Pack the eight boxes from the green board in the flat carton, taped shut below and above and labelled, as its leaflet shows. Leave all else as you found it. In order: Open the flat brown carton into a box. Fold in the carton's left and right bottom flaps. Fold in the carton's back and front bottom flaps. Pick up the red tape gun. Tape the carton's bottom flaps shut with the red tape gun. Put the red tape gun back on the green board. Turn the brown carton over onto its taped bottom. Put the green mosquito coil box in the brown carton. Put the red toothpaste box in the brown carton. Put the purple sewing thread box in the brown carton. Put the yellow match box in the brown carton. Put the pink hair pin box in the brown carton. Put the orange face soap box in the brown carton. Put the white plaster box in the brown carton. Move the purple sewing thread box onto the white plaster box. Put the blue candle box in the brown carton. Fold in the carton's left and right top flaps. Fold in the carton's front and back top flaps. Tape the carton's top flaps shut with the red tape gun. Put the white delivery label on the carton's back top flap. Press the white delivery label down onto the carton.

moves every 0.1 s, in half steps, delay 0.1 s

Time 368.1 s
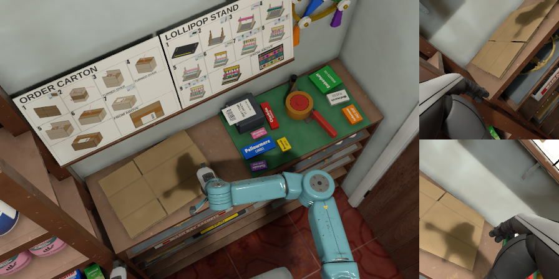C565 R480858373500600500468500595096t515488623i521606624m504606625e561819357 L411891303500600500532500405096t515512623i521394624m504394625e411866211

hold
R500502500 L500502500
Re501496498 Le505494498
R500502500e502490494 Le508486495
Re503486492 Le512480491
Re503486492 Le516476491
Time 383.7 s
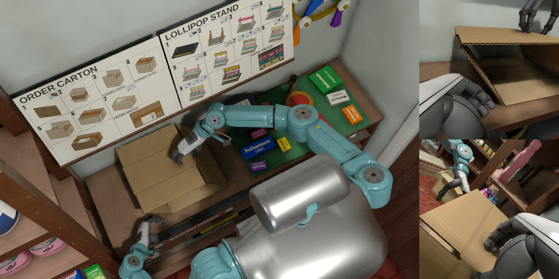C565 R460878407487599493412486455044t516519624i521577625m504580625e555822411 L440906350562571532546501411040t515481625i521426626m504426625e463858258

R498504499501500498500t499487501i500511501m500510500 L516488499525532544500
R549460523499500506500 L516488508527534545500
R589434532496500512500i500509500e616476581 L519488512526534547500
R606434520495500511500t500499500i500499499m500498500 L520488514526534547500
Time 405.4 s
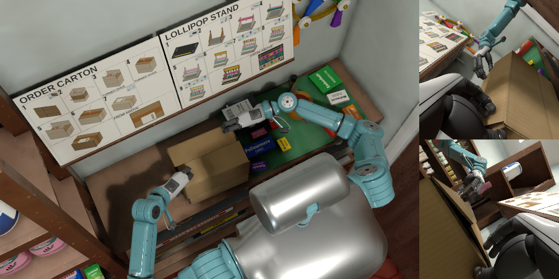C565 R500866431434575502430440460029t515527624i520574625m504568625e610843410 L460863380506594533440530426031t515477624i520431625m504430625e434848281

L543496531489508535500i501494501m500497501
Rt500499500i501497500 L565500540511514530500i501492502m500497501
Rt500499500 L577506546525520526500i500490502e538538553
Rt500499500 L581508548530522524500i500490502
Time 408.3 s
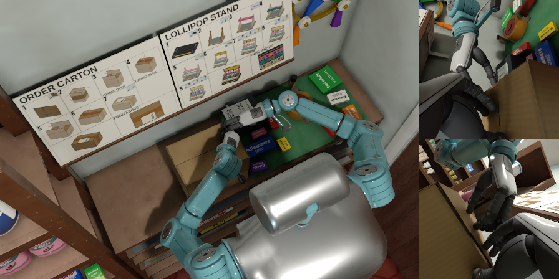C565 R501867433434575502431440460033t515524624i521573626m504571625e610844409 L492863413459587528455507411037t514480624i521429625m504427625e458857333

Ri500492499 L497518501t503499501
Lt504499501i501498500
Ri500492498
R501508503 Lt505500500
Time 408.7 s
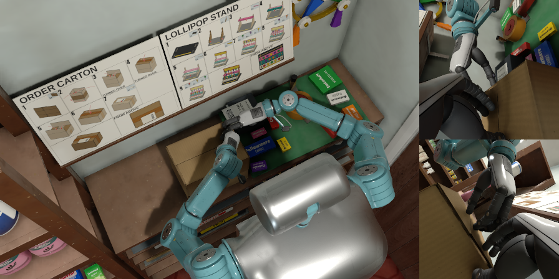C565 R501867433434575502431440460032t515524624i521571626m504571625e610844409 L492863413458587528455507411037t512479624i521427625m504427625e458857333

R524494514t500494500i501498498m500505500e520486506 Lt506500500
R564472533i501500499m500506500e548470507
R599460544504500497500i500504500 Lt507500501i501499501
R615472538510500494500i500506501
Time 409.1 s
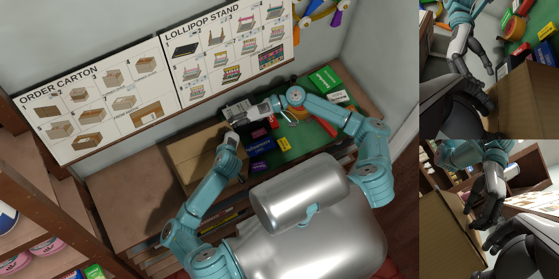C565 R510863437435576502430441460038t515519624i522570624m504575625e615841410 L492863413459587528455507411037t513479624i521427625m504427625e458857333

R621492530516500490500i499506501 Lt508500501
R624506525522502489500e591458472
R626512521525502486500e591450468 Lt508500501
R626512521525502486500t500499500e582450463 Lt509500500
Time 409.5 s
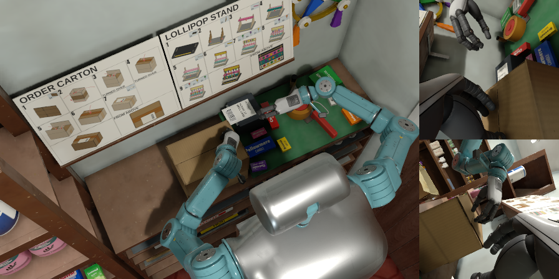C565 R537862443440579513426452453043t515518624i521576625m504577625e633833406 L492863413459586528455507411037t513479624i521427625m504427625e458856333

R624514521525500486500e574444461
R624514521528500485500
R622522520528502485500 Lt510500500
R618538520528502485500 Lt510500501
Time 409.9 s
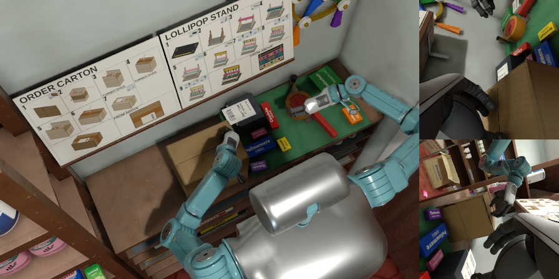C565 R564864448449580530421470446044t515517624i521576625m504577625e650821398 L492863414459586529454507411037t513479624i521427625m504427625e458857333

R603562519526502484500
R581588517526502484500 Lt511500501
R564610515525502486500
R554620514524502488500
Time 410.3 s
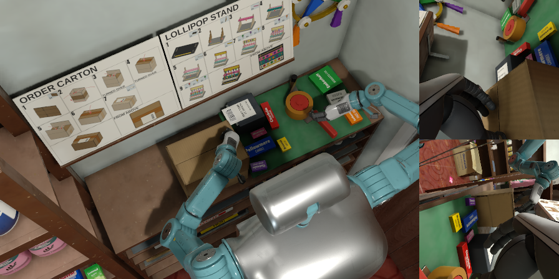C565 R583876452457578545419487443044t515517624i521576625m504577625e657812392 L492862413458586528454507411037t514479624i521427626m504427625e458856333

R539594511519502489500 Lt511500500
R518546505e496530491
R504512502e498512495 Lt512500500
hold
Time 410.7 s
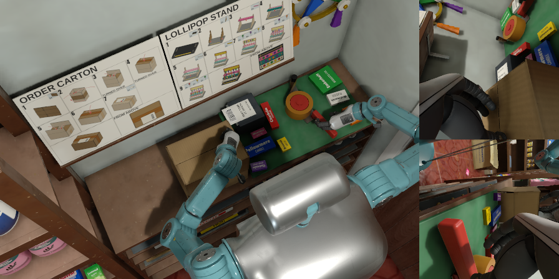C565 R592894454462574555418500443044t515517624i521576625m504577625e656822389 L492862414458586528454507411037t514479624i521427626m504427625e458856333

hold
Li500499500
Lt512500500
R498500504
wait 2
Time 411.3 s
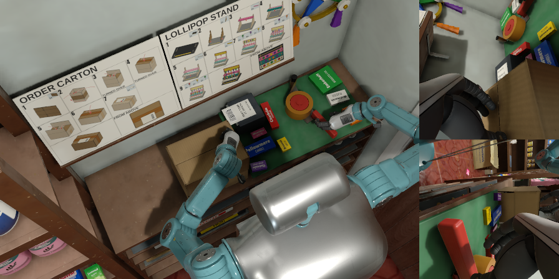C565 R592894454462574555417500444044t515517624i521576625m504577625e656822389 L492862413458586528454507411037t514479624i521427625m504427625e458856333

Lt513499500
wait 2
R499522502t500505500i500495500m500495500
R499542502t501510499i500494499m500496499 Li499499500
R498548504t500502500i500498500m500498500
R498544504t500503500i500496500m500495500
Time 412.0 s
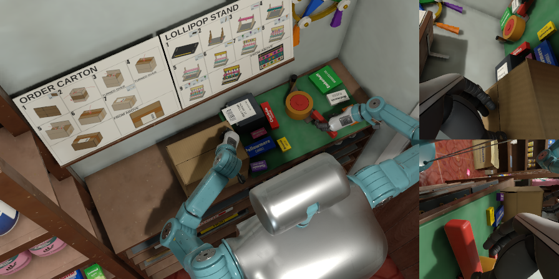C565 R592898454462574555418500443037t515521624i521573625m504573625e654826388 L492862413458586528454507411037t515479624i521427625m504427625e458856333

R499530502t500502500
R499514502t500503500i500496500m500495500 Li501500500
Rt500503500i500495500m500495500 Lt513499500
R501504503t500503500m500495500
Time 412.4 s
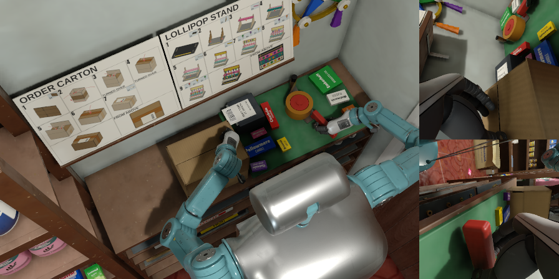C565 R591905454462574555418500443029t515525624i521569625m504569625e651831388 L492862413458586528454506411037t515479624i520427625m504427625e458856333

R501504503t500503500i500496500m500495500
R499504502t500503500i500495500m500495500
Rt500503500m500495500
R499504502t500499500i500495500m500499500
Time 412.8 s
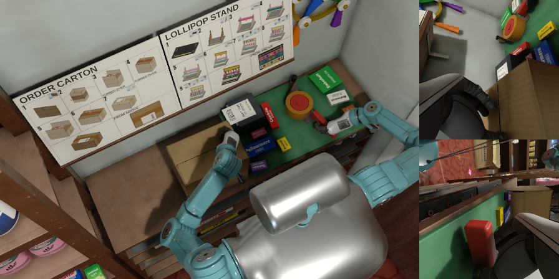C565 R591905454462574555417500444021t515527624i521564625m504563625e651832388 L492862413458586528454506411038t515480624i521427625m504427625e458856333

Rt500502499i500498499m500498499
R501502503t502518495i500490496m501494497 Li500501500
Rt504533488i499482492m501489495
R499500502t505538483i499477490m501487494
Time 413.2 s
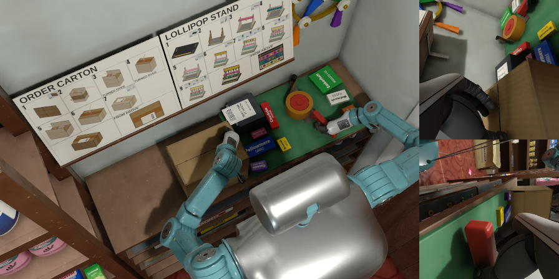C565 R591905454462574555417500444017t515529624i521560625m504561625e651832388 L492862413458586528454506411038t515480624i521427625m504427625e458856333

R499490502 Lt512498501
R499474502i500476489m500486494
R497454505
R493438510499498502500m500484493
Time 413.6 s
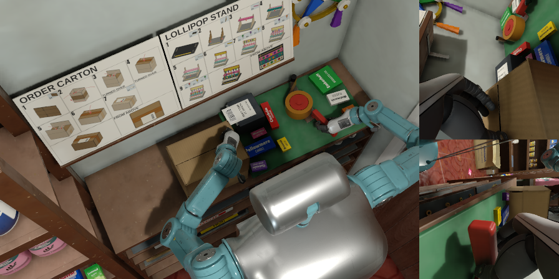C565 R592902454462575555417500443016t514531623i519561625m504562626e652830388 L492862414458586528454506411037t515480625i521427625m504427625e458856333

R492428512e516450513 Lt512497500i501500501
R490424515e514450512
R487420520498498504500e509456513 Lt512497499
R485412526497496505500
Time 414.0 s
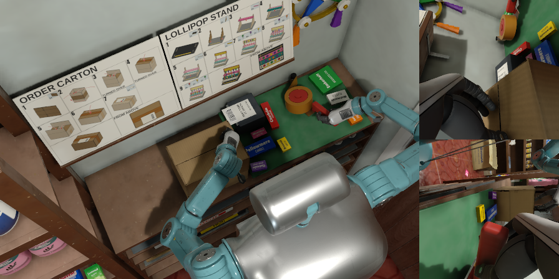C565 R590887457462575554418499442015t514530624i517561625m503561626e655820390 L492862413458586528455506411037t516480625i521427626m504427625e458856333

R483408529497496505500
R484408528495496504500
R485418508479504496500 Lt511497499i500500499
R488430489464514486500t502535484i503475489m502486493
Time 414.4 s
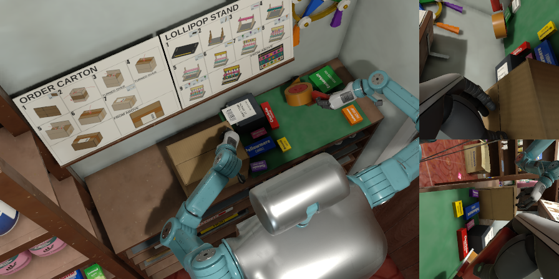C565 R586868461459577549420495441015t517531624i517561625m503560626e655814393 L492862414458586528454506411037t516480624i521427626m504427625e458856334

R486440493457520483500
R484448510455522482500t500535484m502487493
R483460525456524484500
R486472531460524486500
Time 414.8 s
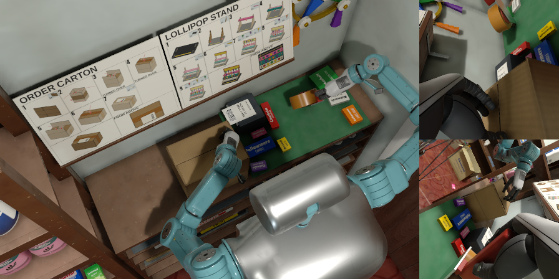C565 R584856460476593527411490455015t518530624i519561625m505560626e651814399 L492862413458586528454506411038t515480624i521427625m504427625e458856333

R488482537463522488500 Lt511496500
R489486544467522490500t499535483m500485492
R489492544474518494500 Lt510496500
R492492538482512495500
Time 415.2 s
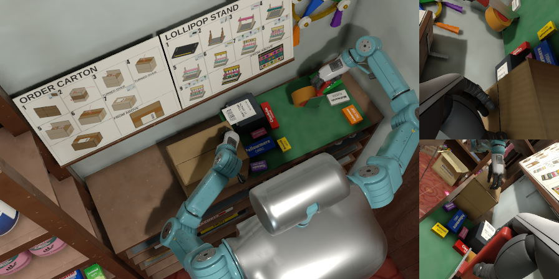C565 R582853467487599505404489473015t517531624i520561625m505561626e638818410 L492862413458586528454506411038t515480624i521427625m504427625e458856333

R493474528488506496500 Li500501501
R495458518494502499500 Lt510495501
R498468508
L500520500
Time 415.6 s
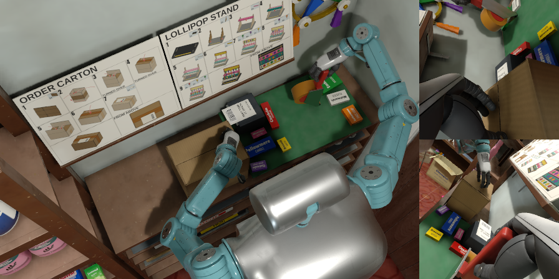C565 R581847471489599497403489477015t516530624i520561625m505561626e629816416 L492862413458586528454506411037t515480625i521427626m504427625e458856333

R499498502 Lt509496500
hold
Lt509495499
R492474489498496504500 Li501500499
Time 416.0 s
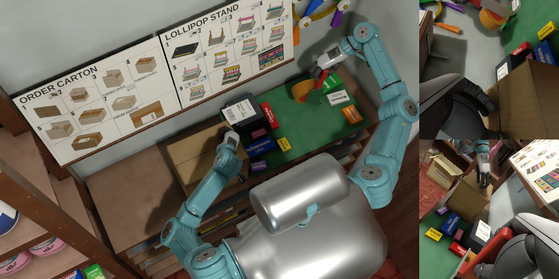C565 R581847471489599497403489477015t516530624i520561625m505561626e629816417 L492862413458586528455506411037t515479625i521427626m504427625e458856334

R480434465495492506500
R471402447494488508500e515476497 Lt509495499
R468392439493486510500e511470501
R468392439491484509500e500474504 Lt508495499
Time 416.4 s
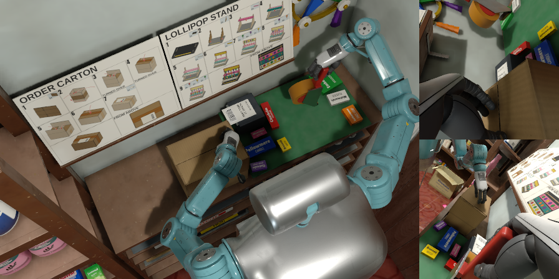C565 R577832463486599493405484472015t516531624i520561625m505561626e631813416 L492862414458586528455506411037t515479624i521427625m504427625e458856334

R467394441491484509500e493472510 Li500501500
R460398442491486509500
R448402444492488512500
R431414447492492512500
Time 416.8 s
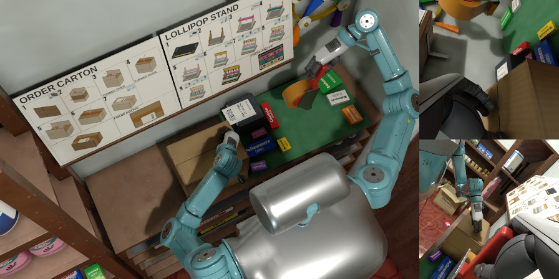C565 R569810449481597486410477463015t516531624i520561625m505561626e630807418 L492863413458586528455506411037t514479624i521427625m504427625e458856333

R413426451494496512500 Lt509495500
R401436456496498512500
R396440458496498512500
R396444458496498512500
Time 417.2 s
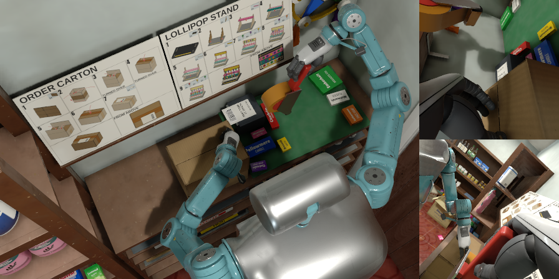C565 R550795438475595482413470461015t516531624i520561625m505561626e620804422 L492862413458586528455506411037t514479624i521427625m504427625e458856333

R396446458495498513500e437480517 Li501502501
R393450459495500513500e436476515
R391454458496500512500
R388462456496500512500
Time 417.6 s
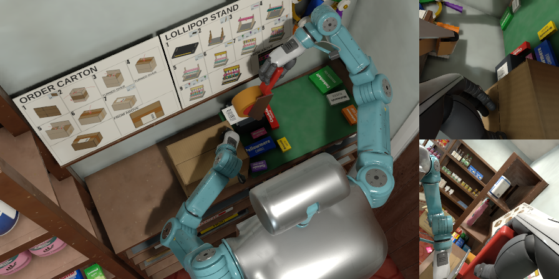C565 R528784428468592479416462461015t515531623i519561625m505561626e606800426 L492862414458586528455507411037t514480624i521428626m504427625e458856333

R386468455496500512500t501535484m500484491
R386478455497500510500
R386486455497500505500
R383496456e419482488 Li500501499
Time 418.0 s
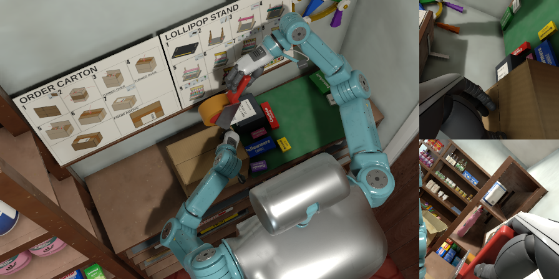C565 R506778419464590477418457461015t516531624i519561625m505561626e589796427 L492862414458586528455507411037t514480624i521428626m504427625e458856333

R381504455e419478483
R381512455497500501500
R383522456496500498500 Lt509494500i500501500
R387536458496502498500
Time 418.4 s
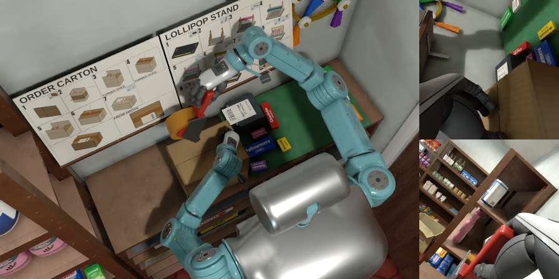C565 R478779407465590475418457462015t515531624i519561625m505561626e571791423 L492862414458586528455507411037t514479624i521427625m504427625e458856333

R390548460495502497500
R398562462494502495500e434504462
R407574466492500494500e448494465
R430582475494500495500e465494476
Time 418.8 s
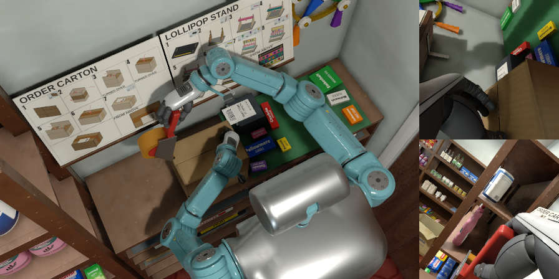C565 R459788398468591472416460463015t515531624i519561625m505561626e553791415 L492862413458586528455506411036t514479625i521427625m504427625e458856333

R459586488e494508495 Lt509495500
R484588496500502500500e512514511
R497592501e520516517
R501572503e518516514
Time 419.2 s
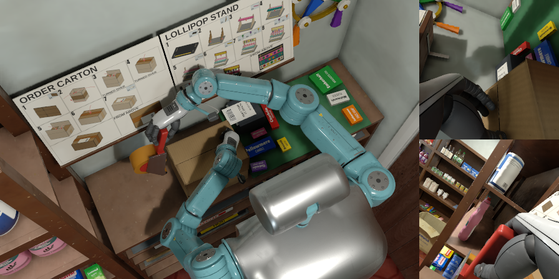C565 R448809393472591470415462464015t515531623i519561625m505561626e550791412 L492862413458586528455506411036t514479625i521427625m504427625e458856333

R503536504e507508508
Lt509496499
R501498503 Li501501499
hold
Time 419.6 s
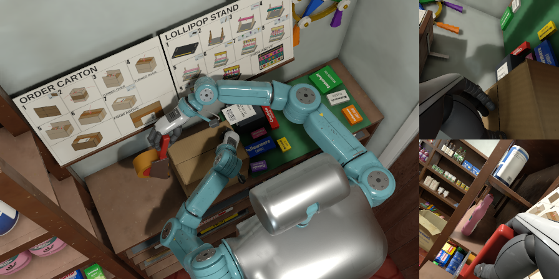C565 R449816393472591470415462465015t515531623i519561625m505561626e552793414 L492862414458586528455507411036t514479624i521427625m504427625e458856333

R503500504501500498500
R517510506503498486500 Li501501500
R532520507508496471500
R524520506513494462500
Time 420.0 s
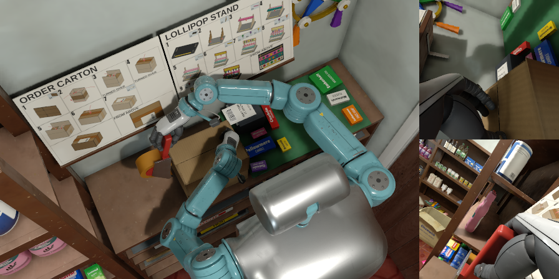C565 R451818393479593471412469463015t515531624i519561625m505561626e552792414 L492863414458586528455507411037t514479624i521427625m504427625e458856333

R509510505515492463500 Li500501501
R501502503511494474500i500478490
hold
Ri499480491m499483491
